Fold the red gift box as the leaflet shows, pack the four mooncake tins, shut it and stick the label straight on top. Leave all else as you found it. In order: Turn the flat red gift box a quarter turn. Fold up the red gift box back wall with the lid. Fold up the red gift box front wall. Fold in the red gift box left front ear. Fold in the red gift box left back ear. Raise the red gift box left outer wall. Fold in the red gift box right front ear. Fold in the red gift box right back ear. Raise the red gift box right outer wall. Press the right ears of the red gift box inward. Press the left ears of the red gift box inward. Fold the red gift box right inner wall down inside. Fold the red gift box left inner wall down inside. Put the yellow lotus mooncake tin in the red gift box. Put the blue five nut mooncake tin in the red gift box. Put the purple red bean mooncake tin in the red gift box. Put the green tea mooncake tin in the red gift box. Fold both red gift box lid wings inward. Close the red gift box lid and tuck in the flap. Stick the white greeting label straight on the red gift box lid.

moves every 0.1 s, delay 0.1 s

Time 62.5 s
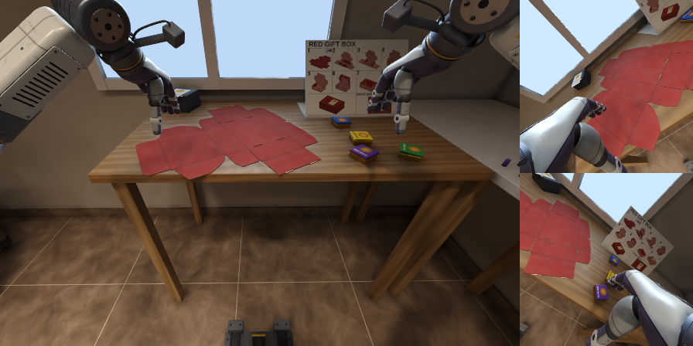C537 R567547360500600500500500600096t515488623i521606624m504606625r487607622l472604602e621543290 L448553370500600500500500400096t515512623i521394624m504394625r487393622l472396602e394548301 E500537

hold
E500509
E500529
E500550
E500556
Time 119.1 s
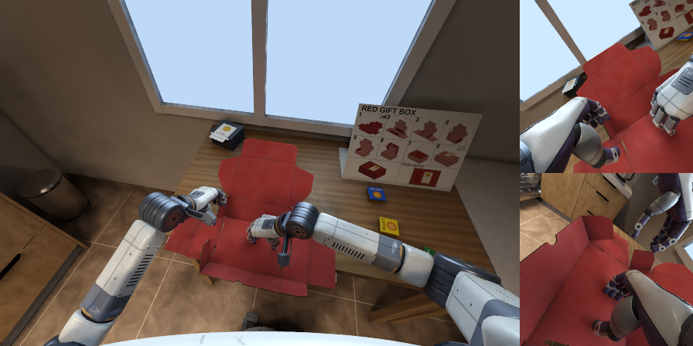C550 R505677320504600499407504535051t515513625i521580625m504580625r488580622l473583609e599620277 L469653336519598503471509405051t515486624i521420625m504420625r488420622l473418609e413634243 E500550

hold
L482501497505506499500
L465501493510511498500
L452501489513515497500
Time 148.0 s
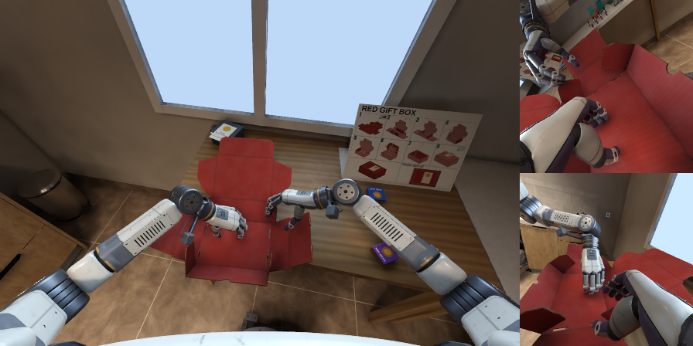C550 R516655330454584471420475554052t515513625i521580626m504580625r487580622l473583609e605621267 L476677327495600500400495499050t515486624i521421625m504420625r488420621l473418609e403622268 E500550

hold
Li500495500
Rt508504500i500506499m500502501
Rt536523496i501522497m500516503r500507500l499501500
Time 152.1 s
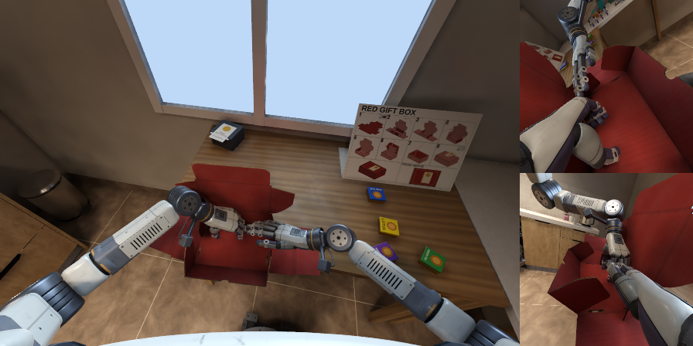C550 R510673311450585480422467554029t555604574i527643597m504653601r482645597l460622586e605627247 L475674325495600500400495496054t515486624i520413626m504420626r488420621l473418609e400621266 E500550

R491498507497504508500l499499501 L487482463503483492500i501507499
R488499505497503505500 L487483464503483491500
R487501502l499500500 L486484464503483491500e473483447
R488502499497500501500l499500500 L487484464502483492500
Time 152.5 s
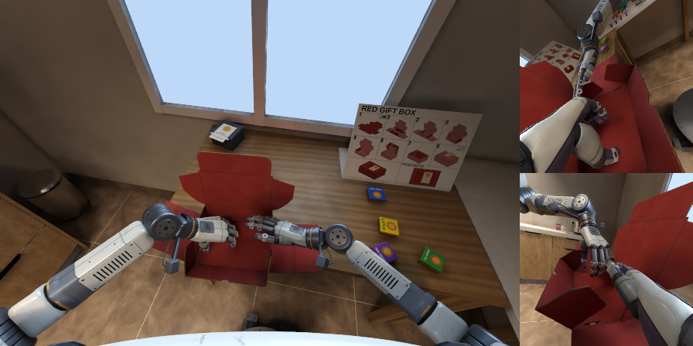C550 R507671314441579482430461559029t555604574i527643597m504653601r482645597l460621587e601629247 L470666311506600505404507472051t515486624i521420625m504420626r488420621l473418609e386616244 E500550

R493504494495499500500l499500499 L487484463502483492500
R498506490493499499500l499500500 L487484463502483491500
R502508488493498498500l499500500 L487484463503483491500
R503508489494498498500 L489485467502485492500
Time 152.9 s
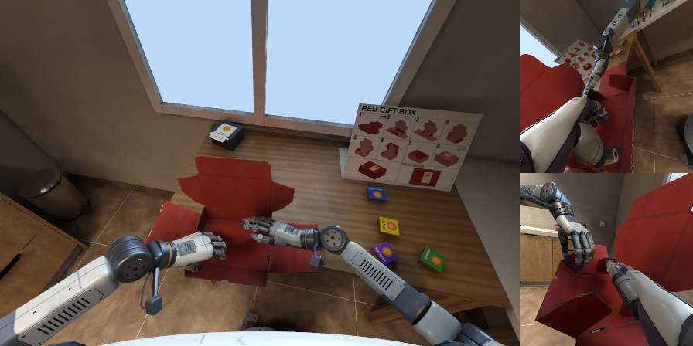C550 R504671311442578478429464560029t555604574i527643597m504653601r482645597l461623585e601630247 L465659297516598511415519452051t515486624i521420625m504420626r488420621l473418609e377605223 E500550

L494491480501491496500
R502507496496499499500
Rl498497504
L500501501500500500500
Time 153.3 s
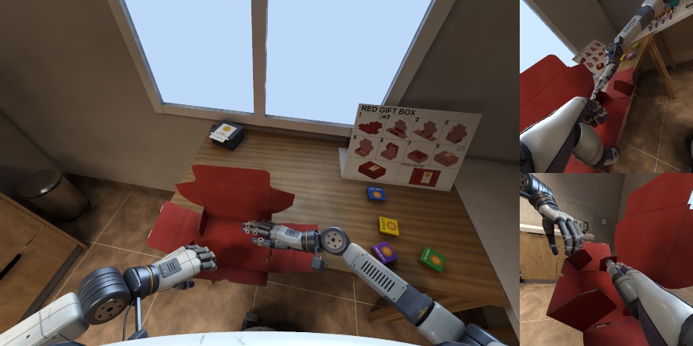C550 R505672310443579477428466560029t555604574i527643597m504653601r482645597l461625582e602629247 L463656290519597515421524443051t515486624i521420625m504420626r488420621l473418609e376600215 E500550

R500506497l498495506
Rl498495505
Rl498495505 L500501500
R500508497l498495505 L500512500
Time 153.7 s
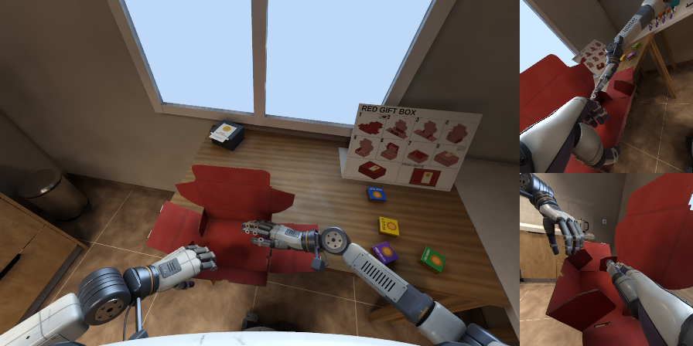C550 R505672310444579477427466559029t555604574i527643597m504653601r482645597l460625583e602629247 L463656290520597515421524443051t515486624i521420625m504420626r488420621l473418609e376600215 E500550

R500509498 L500528500
L502535506e512518502
R500509498 L505530516
Rl497495506 L510514522
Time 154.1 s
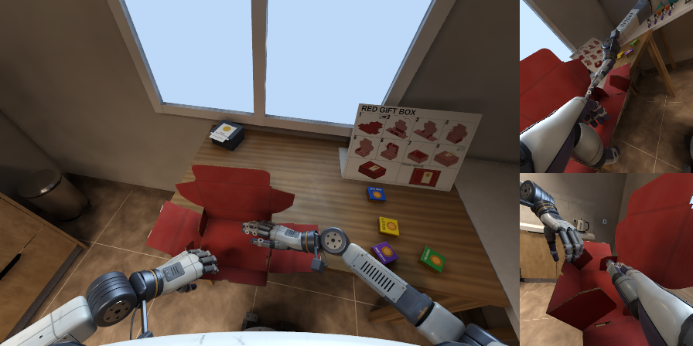C550 R505672310444579477427465559029t555604574i527643597m504653601r482645597l461624583e601629247 L464664291519597515421524443051t515486624i521420625m504420626r488420621l473418609e378603215 E500550

L516499522
Rl497495506 L520489519
Rl497494507 L522486519t499500500
L522488520
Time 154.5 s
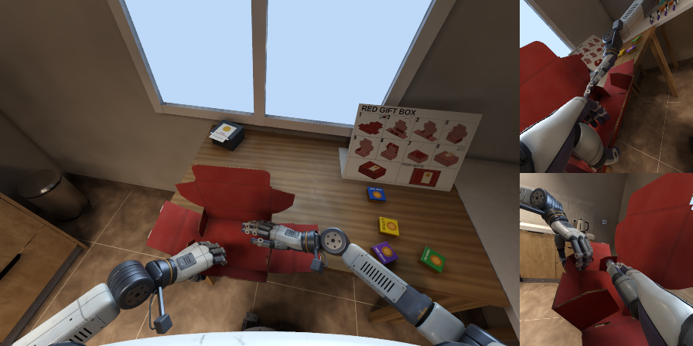C550 R505672310444580478427465559029t555604574i527643597m504653601r482645597l460624583e601629247 L470665299519597515421524443051t516486624i521420625m504420626r488420621l473418609e386615221 E500550

L522490522
Rl497493508 L517494518
hold
Rl497492508 Lt499497500
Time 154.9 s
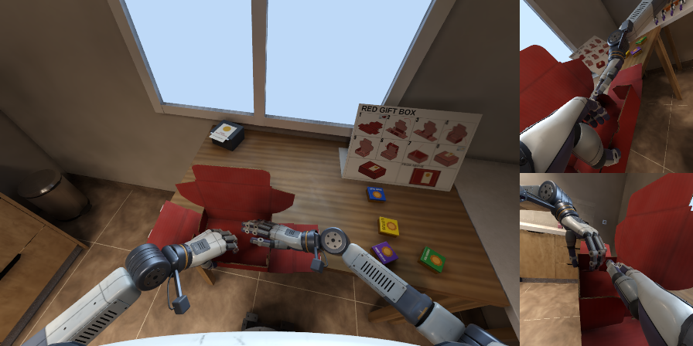C550 R505672310444580479427464559029t555604574i527643597m504653601r482645597l460624584e601629247 L477662306519597514421524443053t515489625i521420625m504420626r488420621l473418609e393622227 E500550

Rl497491508 Lt499496499
Rl497492508 Lt499495499
R501511496495500500500l496495504
R501514497501499497500l496495504 Lt499495500
